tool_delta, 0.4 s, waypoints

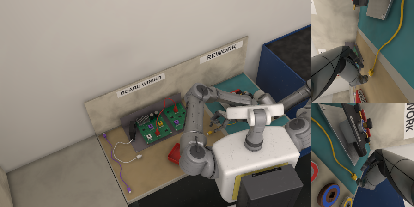R 498 1643 1362, 50 83 26, -46 0 89, 15, tips 15 29 134, 16 73 135, 7 47 80, -11 43 71. L 183 1644 1199, -63 71 -31, 43 -1 -90, 15, tips 15 -28 134, 16 -73 135, 7 -47 80, -11 -44 71. Base. Camera 1690, -7 76 65, 100 10 0

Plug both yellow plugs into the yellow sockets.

R510502530500498501501t500500500i500500500m500500500r500500500 L514499531504499503500t500500500i500500500m500500500r500500499 B500500500
